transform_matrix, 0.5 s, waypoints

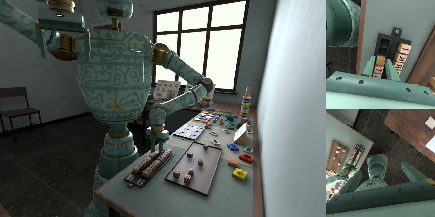R 385 -147 469, 0 0 -100, 0 -100 0, 110. L 275 184 30, -1 1 -100, 72 70 0, 31. Base. Camera 965 6 437, -93 27 -24, 27 96 4
right matrix: 1.000 -0.001 -0.005 0.385 -0.001 -1.000 -0.001 -0.147 -0.005 0.001 -1.000 0.469; gripper: 0.110
left matrix: -0.697 0.717 -0.006 0.275 0.717 0.698 0.009 0.184 0.011 0.002 -1.000 0.030; gripper: 0.031
base: 0.000 0.000 0.000

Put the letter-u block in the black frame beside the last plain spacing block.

right matrix: 1.000 -0.001 -0.004 0.385 -0.001 -1.000 -0.001 -0.147 -0.004 0.001 -1.000 0.469
left matrix: -0.735 0.678 -0.005 0.291 0.678 0.735 0.008 0.211 0.009 0.002 -1.000 0.074
